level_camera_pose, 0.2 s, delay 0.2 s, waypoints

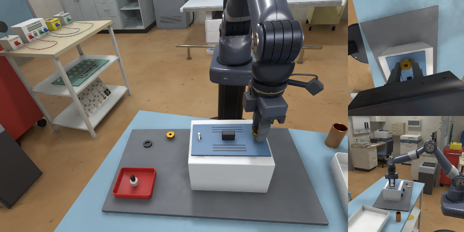R 167 383 378, 0 100 1, 0 1 -100, 29. Base. Camera 1345, -7 63 77, 99 12 0
R542596345500600501500501400029 B500500500

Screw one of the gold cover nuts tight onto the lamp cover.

R542597344500600501500501400024 B500499500
